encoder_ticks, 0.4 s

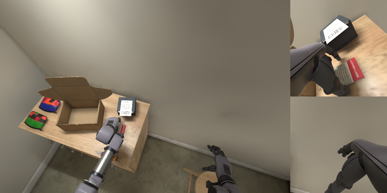R joints -17 5 109 21 -38 3, 438 -242 975, 29 30 -91, 96 -8 28, 96, tips 15 -12 123, 26 105 124, 5 106 125, -16 106 122, -40 102 103. L joints -4 0 81 -17 -42 27, 449 304 869, 2 0 -100, -95 -31 -2, 50, tips 15 -2 125, 24 -90 126, 5 -44 75, -11 -40 67, -27 -37 60. Torso joints 746. Base. Camera 224 24 1765, 49 18 -85, 35 -94 0
1857,2105,3293,2285,1614,2077,96,15,-12,123,26,105,124,5,106,125,-16,106,122,-40,102,103,1998,2050,2974,1860,1574,2359,50,15,-2,125,24,-90,126,5,-44,75,-11,-40,67,-27,-37,60,746,0,0,2048

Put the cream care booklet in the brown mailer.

1857,2105,3293,2285,1614,2077,96,15,-12,123,26,105,124,5,106,125,-16,106,122,-40,102,103,2001,2050,2963,1857,1583,2363,50,15,-2,125,25,-90,125,5,-44,75,-11,-39,66,-27,-37,60,746,0,0,2048
